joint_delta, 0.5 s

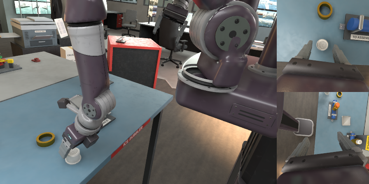R joints 20 2 8 134 39 47 23, 321 -171 366, 9 46 -88, 94 25 23, 94. L joints 32 37 59 94 152 36 -10, 368 306 59, 46 -4 -89, -8 -100 0, 68. Torso joints 891. Base. Camera 1 617 490, 42 -79 -44, -85 -51 11

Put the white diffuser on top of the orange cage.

L492536498465506500502500 B500500500
